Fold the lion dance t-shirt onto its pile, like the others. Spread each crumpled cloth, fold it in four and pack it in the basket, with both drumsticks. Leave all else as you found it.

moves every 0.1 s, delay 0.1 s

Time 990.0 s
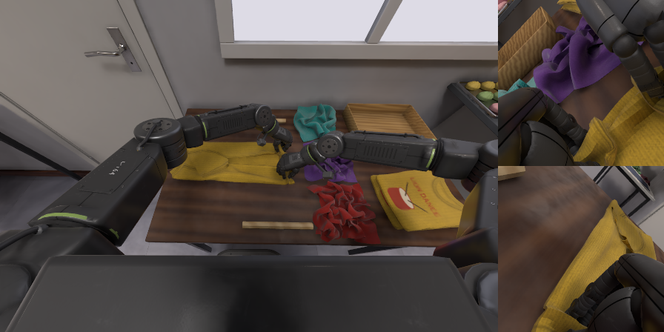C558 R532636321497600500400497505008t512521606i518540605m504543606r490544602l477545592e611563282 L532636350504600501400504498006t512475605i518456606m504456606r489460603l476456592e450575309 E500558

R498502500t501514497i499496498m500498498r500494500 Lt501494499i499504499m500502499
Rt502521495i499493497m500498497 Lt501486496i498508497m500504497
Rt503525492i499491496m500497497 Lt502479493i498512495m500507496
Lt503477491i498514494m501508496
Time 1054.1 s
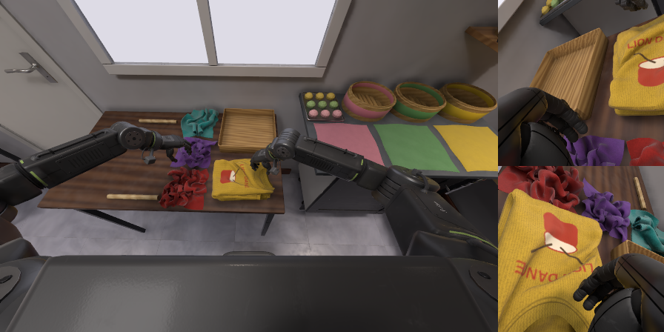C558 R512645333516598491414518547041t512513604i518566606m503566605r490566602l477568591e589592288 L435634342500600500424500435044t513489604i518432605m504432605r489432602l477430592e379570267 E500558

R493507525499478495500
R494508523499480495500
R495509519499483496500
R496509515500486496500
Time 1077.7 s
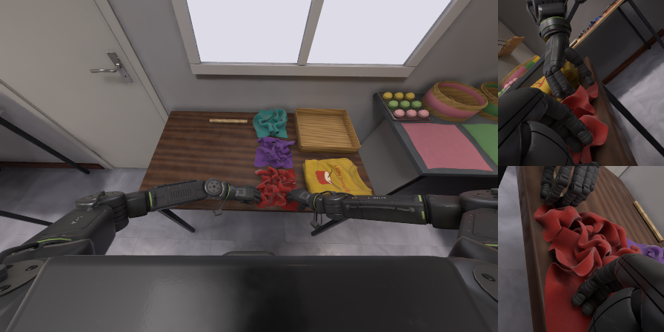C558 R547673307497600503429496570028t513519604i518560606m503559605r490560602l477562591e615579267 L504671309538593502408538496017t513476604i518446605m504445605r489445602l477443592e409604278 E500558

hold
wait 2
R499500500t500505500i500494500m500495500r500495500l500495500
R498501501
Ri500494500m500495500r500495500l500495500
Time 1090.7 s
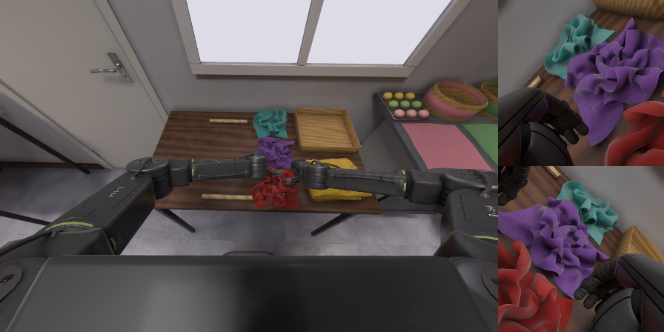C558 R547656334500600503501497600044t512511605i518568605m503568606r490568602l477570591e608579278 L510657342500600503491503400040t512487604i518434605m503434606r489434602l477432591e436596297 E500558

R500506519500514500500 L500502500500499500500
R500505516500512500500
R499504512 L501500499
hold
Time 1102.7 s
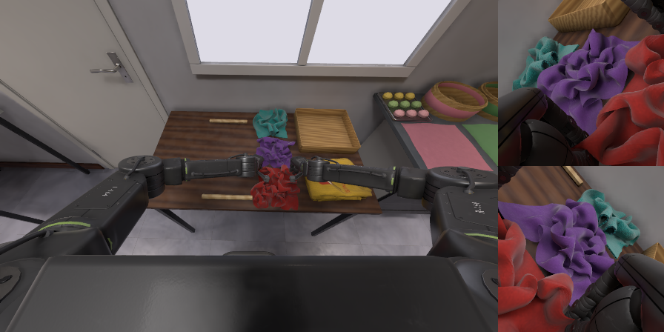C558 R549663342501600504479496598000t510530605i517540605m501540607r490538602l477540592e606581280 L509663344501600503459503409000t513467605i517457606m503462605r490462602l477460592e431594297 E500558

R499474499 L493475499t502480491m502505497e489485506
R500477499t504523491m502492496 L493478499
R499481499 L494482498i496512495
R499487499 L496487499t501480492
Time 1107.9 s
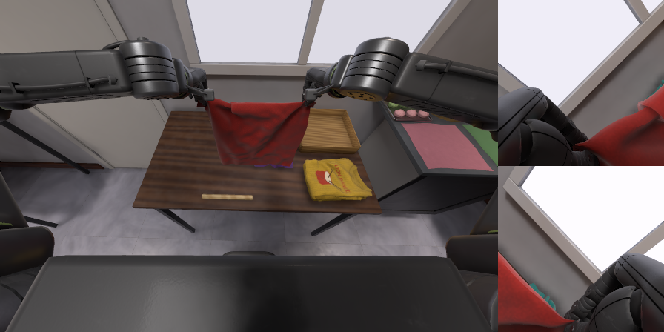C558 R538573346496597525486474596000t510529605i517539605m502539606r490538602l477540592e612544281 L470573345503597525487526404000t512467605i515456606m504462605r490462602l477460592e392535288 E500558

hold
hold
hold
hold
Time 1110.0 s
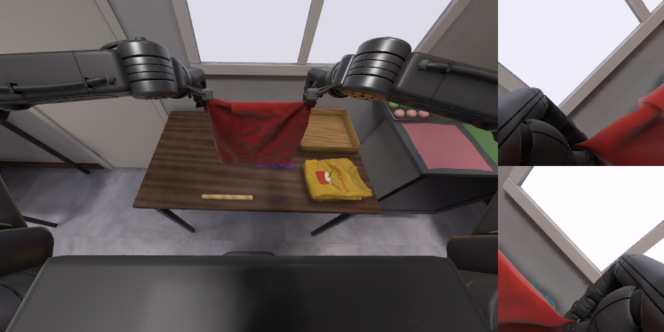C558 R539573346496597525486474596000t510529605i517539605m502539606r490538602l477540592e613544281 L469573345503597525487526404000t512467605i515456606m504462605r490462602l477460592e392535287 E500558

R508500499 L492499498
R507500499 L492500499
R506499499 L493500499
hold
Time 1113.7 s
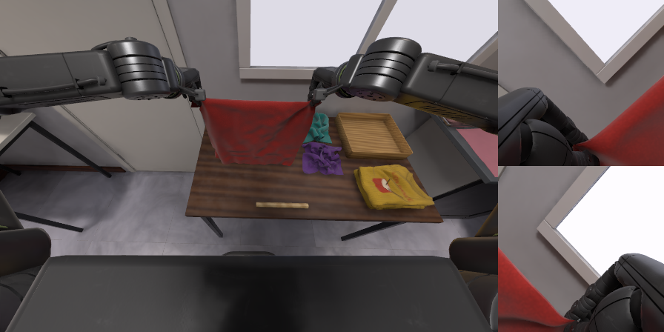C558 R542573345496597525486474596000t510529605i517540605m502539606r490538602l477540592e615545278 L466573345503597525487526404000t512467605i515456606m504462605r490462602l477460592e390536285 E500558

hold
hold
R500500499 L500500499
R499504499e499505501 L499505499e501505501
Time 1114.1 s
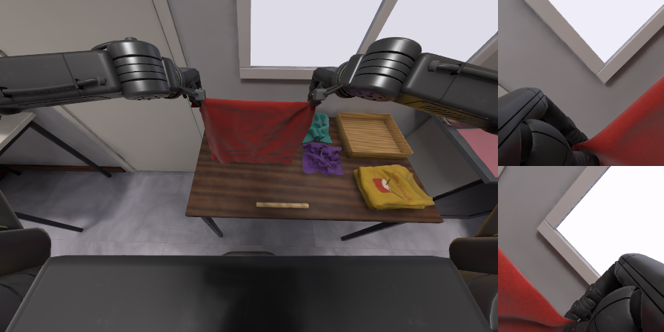C558 R542573345496597525486474596000t510529605i517540605m502539606r490538602l477540592e614545278 L466573345503597525487526404000t512467605i515456606m504462605r490462602l477460592e389536285 E500558

R499512499e499513501 L499512499e501513501
R500522499e500522500 L500522499e500522501
R500531499e500529500 L500531499e500529501
R501534499e500532500 L500534499e500533501
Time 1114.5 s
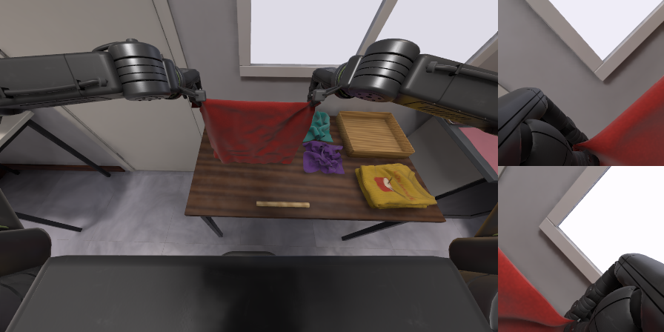C558 R542574346496597525486474596000t510529605i517540605m502539606r490538602l477540592e615544278 L466574345503597525487526404000t512467605i515456606m504462605r490462602l477460592e390535285 E500558

R500534499e500533500 L500534499e500533501
R500531498e500532500 L500531498e500532501
R500528498e500530501 L499528498e500530500
R500528498e500529501 L500528498e500529500
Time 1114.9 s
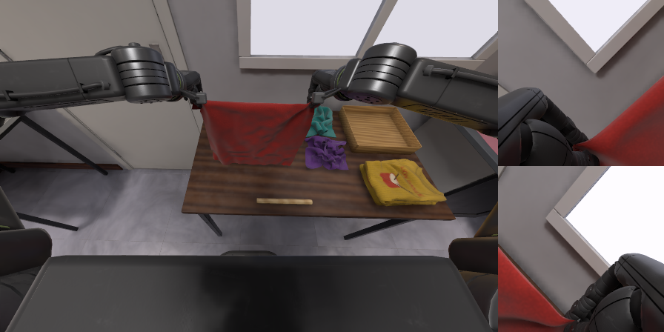C558 R542575345496597525486474596000t510529605i517540605m502539606r490538602l477540592e615544278 L466575345503597525487526404000t512467605i515456606m504462605r490462602l477460592e390535285 E500558

R500525499e499528501 L499525499e500528500
R500519499e499523501 L500519499e501523500
hold
hold
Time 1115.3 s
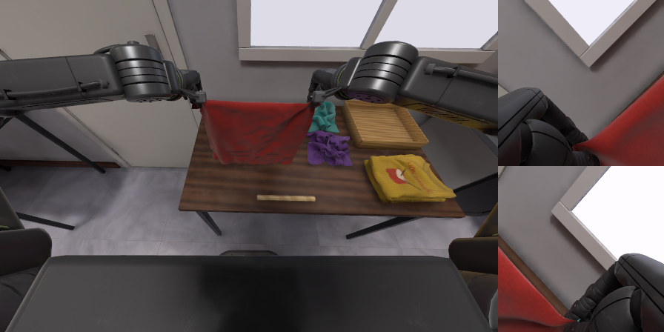C558 R542574346496597525486474596000t510529605i517540605m502539606r490538602l477540592e615545278 L466574345503597525487526404000t512467605i515456606m504462605r490462602l477460592e390536285 E500558

hold
hold
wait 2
R499499494498500500500 L499498495498500500500
R499497489496500499500 L499497490496500500500
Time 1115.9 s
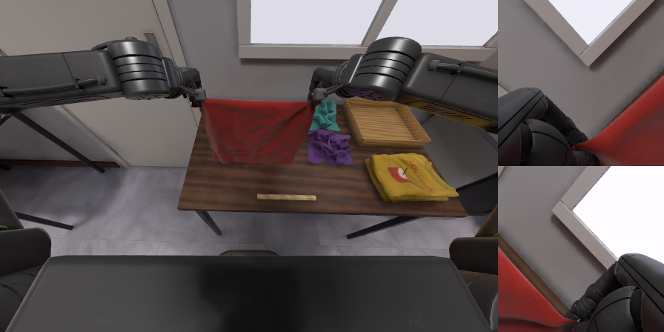C558 R542573346496597525486474596000t510529605i517540605m502539606r490538602l477540592e615545278 L466573345503597526487526404000t512467605i515456606m504462605r490462602l477460592e390535285 E500558

R498496482494500499500e500491499 L499496484494500501500e499490496
R497496478493500499500e500486498 L499496480492500501500e500484494
R497496474491500499500e500481496 L499496477491500501500e501478492
R497497472490500498500e500479495 L499496474490500501500e501477491
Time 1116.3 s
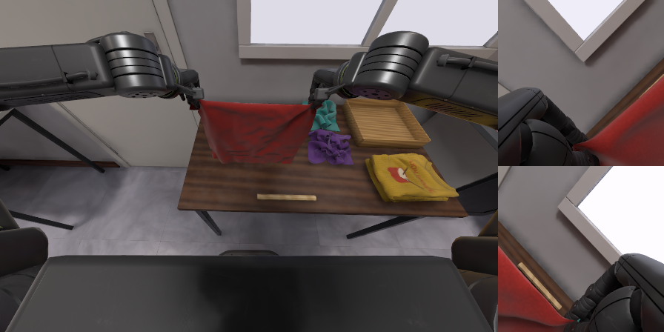C558 R541572341497598520486480597000t510529605i517540605m502539606r490538602l477540592e615543278 L466573341503598520487520403000t512467605i515456606m504462605r490462602l477460592e389533284 E500558

R498497470489500498500e499478495 L499497472489500501500e501476490
R498498468488500498500e499478494 L500497471488500502500e502476491
R499499467488500498500e500479493 L500498470488500502500e503476490
R499500467488500498500e500480492 L500499469488500502500e503476490
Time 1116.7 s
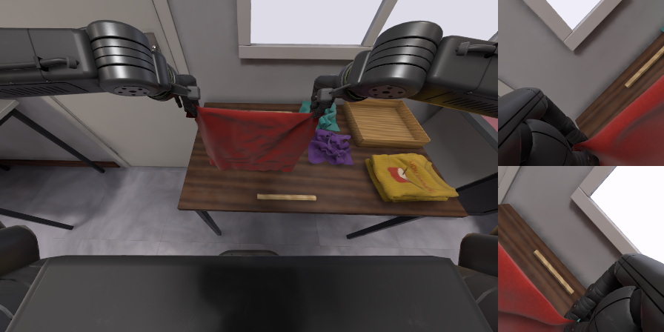C558 R540572332499600509486491599000t510530605i517540605m502539606r490538602l477540592e615537276 L466572333501600509487509401000t512467605i515456606m504462605r490462602l477460592e389526281 E500558

R500501468488500498500e500481492 L500500469488500501500e503477489
R500501469489500498500e499481492 L501502469489500501500e504479490
R500502471489500498500e499482492 L501503471489500501500e503484492
R500503473490500498500e499484492 L500504473490500502500e502490495
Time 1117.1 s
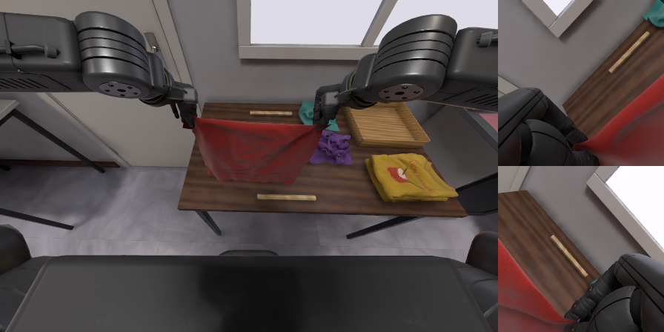C558 R540572323500600498486502599000t510530605i517540605m502540606r490538602l477540592e615531273 L466572324500600498487498401000t512467605i515456606m504462605r490462602l477460592e390520278 E500558

R500504476491500499500e499486493 L500503476491500501500e502492495
R500504480493500499500e499489494 L500503480493500501500e502493496
R500502486495500499500 L500502486e502494497
R500501491
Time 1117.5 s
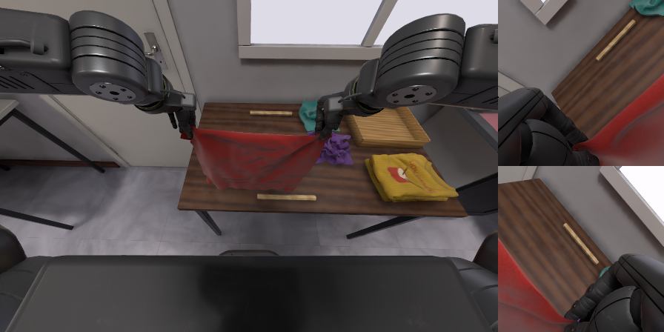C558 R540573315502599489486511598000t510530605i517540605m502540607r490538602l477540592e615526271 L466573317499599489487489402000t512467605i515456606m504462605r490462602l477460592e390516276 E500558

hold
L500500498499500500500
hold
hold
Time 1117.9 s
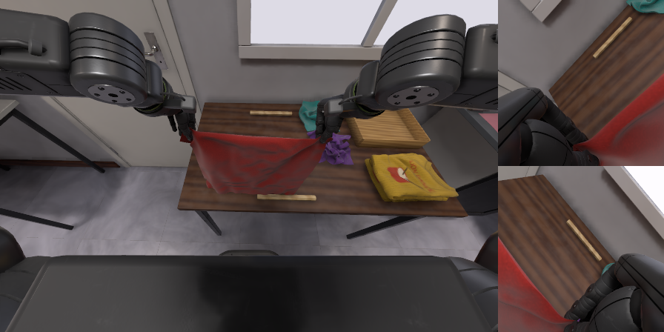C558 R540574313502599486486514598000t510530605i517540605m502540607r490538602l477540592e615525270 L466574315498599486487486402000t512467605i515456606m504462605r490462602l477460592e391516276 E500558

hold
hold
hold
R499506501e499498501 L500506500
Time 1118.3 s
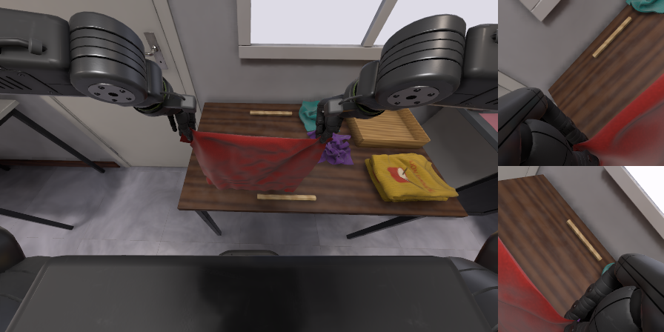C558 R540574313502599486486514598000t510530605i517540605m502540607r490538602l477540592e615525270 L466574315498599486487486402000t512467605i515456606m504462605r490462602l477460592e391516276 E500558

R499512502e498497502 L500512502500500501500
R499518505500499501500e497499503 L500518505
R499520508 L500520508
R500521512501499501500 L500521512501500500500
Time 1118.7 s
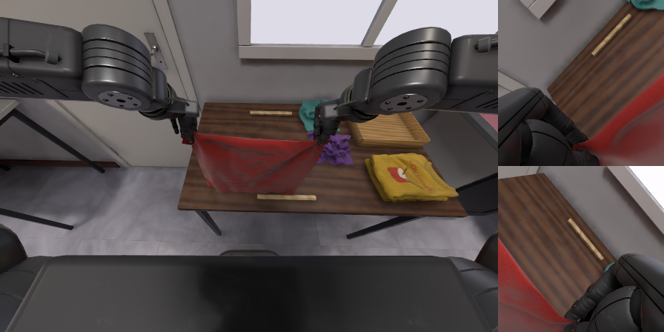C558 R540577314502599486486514598000t510530605i517540605m502540607r490538602l477540592e614525271 L466577316498599486487486402000t512467605i515456606m504462605r490462602l477460592e391516277 E500558

R500521516502500500500 L499522516502500500500
R500522521504500500500 L499522520504500499500
R499522525505500501500 L499522525505500499500
R499523529506500501500 L499523529506500499500
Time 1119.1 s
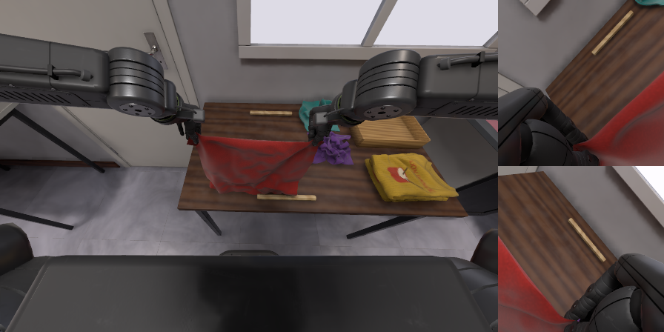C558 R540583319502599487485513598000t510530605i517540605m502540607r490538602l477540592e613526273 L466583320498599487487487402000t512467605i515456606m504462605r490462602l477460592e392519280 E500558

R499523531507500501500 L499523532507500499500
R500525533508500501500 L499525533508500499500e507513515
R500526533508500501500 L499527533508500499500
R500528533508500501500 L499528533508500499500
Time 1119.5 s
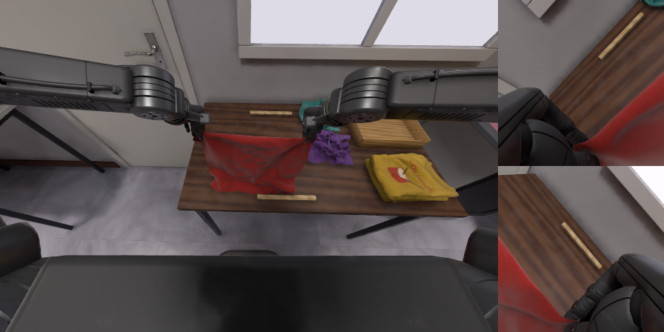C558 R540591330501600494485506599000t510530605i517540605m502540607r490538602l477540592e612530278 L466591331499600494487494401000t512467605i515456606m504462605r490462602l477460592e394523285 E500558

R499529533508500501500 L499530533508500499500
R500531533508500502500 L498531533508500499500
R500532533509500502500 L498532533509500499500
R500532533509500502500 L498532533509500499500
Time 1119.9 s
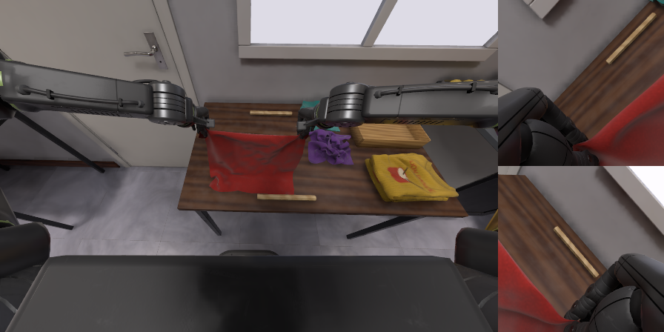C558 R540600340500600502485498599000t510530605i517540605m502540607r490538602l477540592e609535283 L466600342500600502487502401000t512467605i515456606m504462605r490462602l477460592e396529289 E500558

R500532534509500502500 L499532533509500499500e510524516
R499533534509500501500 L499532534509500499500e511525516
R499533534510500501500 L499533535510500499500e511526515
R499533534510501501500 L499533535510500499500e512530515
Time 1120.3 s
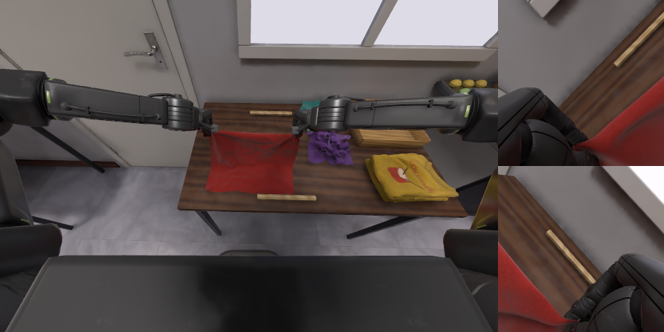C558 R540610351498599510485490598000t510530605i517540605m502540607r490538602l477540592e607541287 L465610352501599510486510401000t512467605i515456606m504462605r490462602l477460592e399536294 E500558

R499532534510501502500 L499532534510500499500e513530514
R499531534510500502500 L499531533510500499500e512530512
R500531533510500502500 L499531533510500498500e514531512
R500530532510500502500 L499530532511500498500
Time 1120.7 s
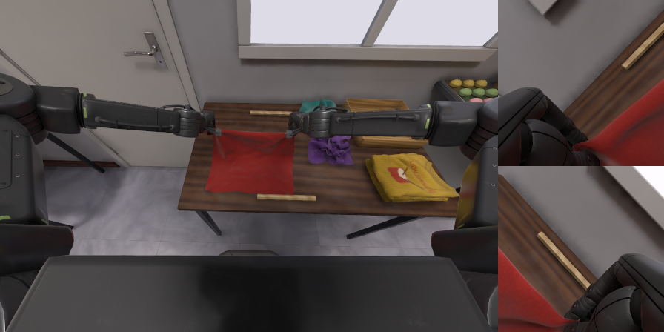C558 R539620362497598520485480597000t510530605i517540605m502540607r490538602l477540592e603549292 L465620363502598520487520403000t512467605i515456606m504462605r490462602l477460592e402544298 E500558

R500529532510500502500 L499529532511500499500
R499529531510500502500e483530510 L499528531510500499500
R500528530510500501500e482531509 L499527530510500499500
R500526529511500501500e481531508 L499526529510500498500
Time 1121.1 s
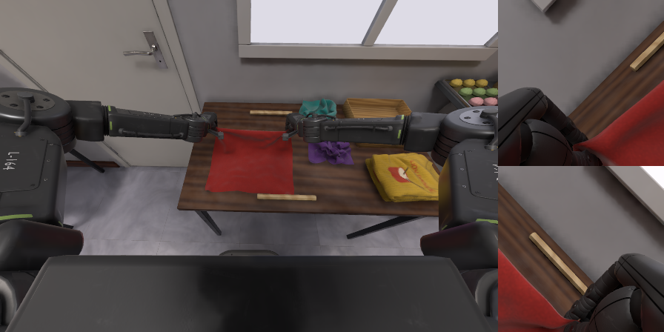C558 R539628371495596528486472595000t510530605i517540605m502540607r490538602l477540592e598558295 L465628372503596528487528405000t512467605i515456606m504462605r490462602l477460592e406553301 E500558

R500525528511501501500 L499525528510500498500
R500523526510501502500 L499523526510500499500
R500522524510501502500 L499522524510500499500
R499519523509500502500 L500520522510500499500
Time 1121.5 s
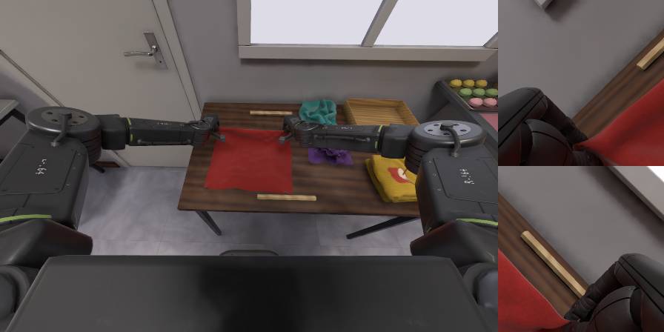C558 R539636380494593537486462592000t510530605i517540605m502540606r490538602l477540592e593567297 L465636381505593537487537408000t512467605i515456606m504462605r490462602l477460592e411563302 E500558

R500518521509500502500 L499519521509500499500
R500516518508500501500 L499516518508500499500
R500514515507500501500 L499514516507500499500
R500510510
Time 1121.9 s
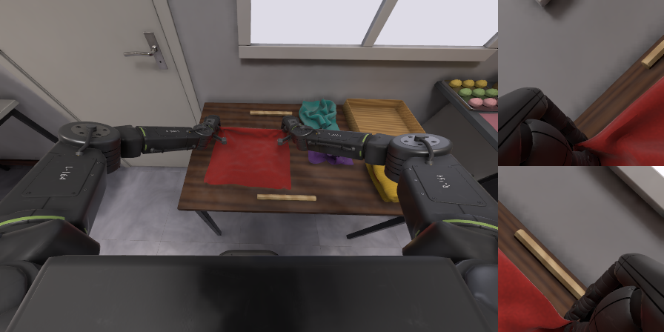C558 R539643388493589546487454588000t510530605i517539605m502539606r490538602l477540592e588576297 L465643389506589546487546412000t512467605i515456606m504462605r490462602l477460592e415572302 E500558

R500505506 L500505505
R500501502502501500500 L500501501502499500500
hold
hold
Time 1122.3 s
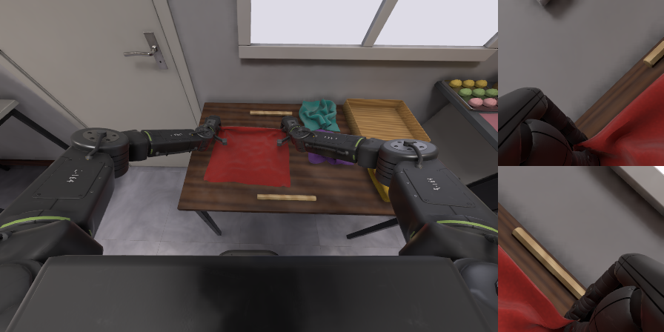C558 R539645390492587548487451586000t510530605i517539605m502539606r490538602l477540592e585580297 L465645391506587548488549414000t512467605i515456606m504462605r490462602l477460592e418576302 E500558

hold
R500500500498500500500 L500500501498500500500
R500501501495500500500 L500501502495500500500
R500502502492500499500 L500502504492500501500
R500503503489500498500 L499502504489500501500e514485511
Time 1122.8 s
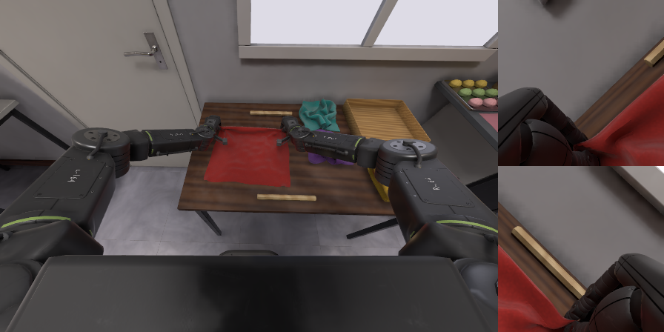C558 R539645390493587548487451586000t510530605i517539605m502539606r490538602l477540592e585580297 L465645391506587548488549413000t512467605i515456606m504462605r490462602l477460592e419576302 E500558

R500503504487500498500 L499503505487500502500
R500504504485500498500 L500503505485500502500
R501503504484500497500 L499503506484500502500
R501503504484500497500 L500503506484500502500e528485512
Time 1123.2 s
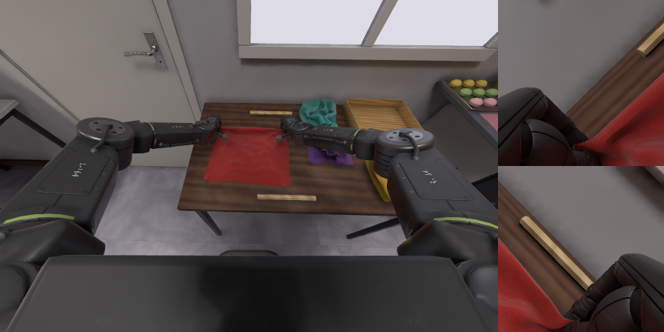C558 R539647391494593536486463592000t510530605i517540605m502540607r490538602l477540592e582575301 L465647393505593536487537408000t512467605i515456606m504462605r490462602l477460592e423571305 E500558

R501503504485500497500 L500502506485500502500e529488510
R501503503486500497500e467480515 L500502505486500502500e531491510
R501502503487501498500e468484513 L499502505487500501500e531494507
R500500503489501498500 L500500504490500501500e528497506
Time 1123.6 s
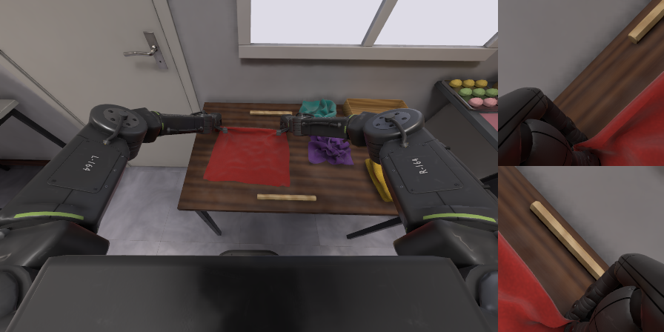C558 R540649392497598520485479597000t510530605i517540605m502540607r490538602l477540592e574567306 L465649394502598520486520403000t512467605i515456606m504462605r490462602l477460592e430567309 E500558

L501499502493500500500
hold
R499498498499500500500
hold
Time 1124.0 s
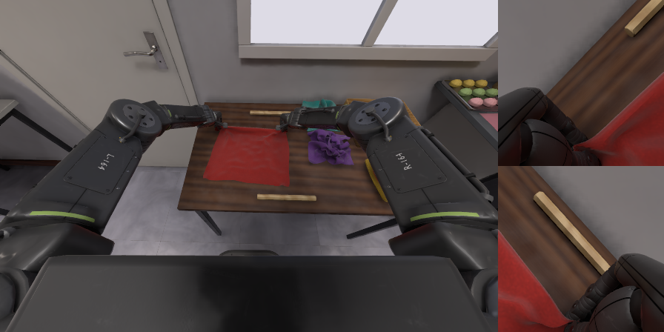C558 R540649393498599511486489598000t510530605i517540605m502540607r490538602l477540592e567564308 L465649396502599511486511402000t512467605i515456606m504462605r490462602l477460592e437566310 E500558

R500499497
hold
hold
hold
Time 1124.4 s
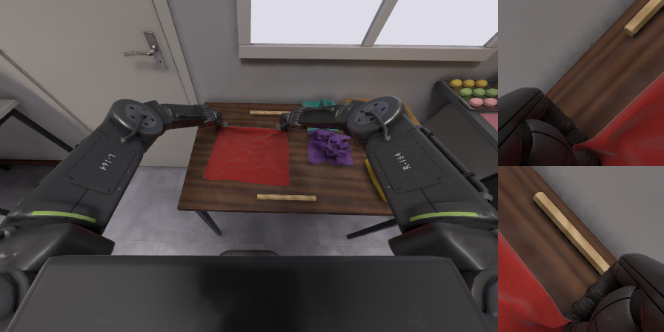C558 R540649393498599511486489598000t510530605i517540605m502540607r490538602l477540592e566564309 L465649396502599511486511402000t512467605i515456606m504462605r490462602l477460592e437566310 E500558

hold
L500499497
R500499496
R500499495
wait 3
